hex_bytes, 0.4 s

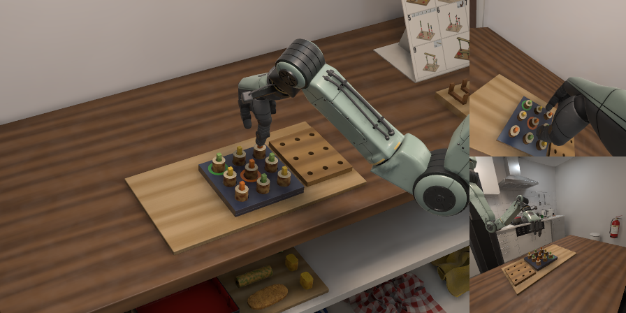R 70 975 1298, -1 100 0, -40 -1 92, 24, tips 20 26 149, 20 87 151, 8 52 89, -13 49 80. Camera 1174, 2 63 78, 100 -3 0

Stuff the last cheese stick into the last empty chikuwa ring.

7CE7C37AE800800800C9F800800800800800800800800800800800800
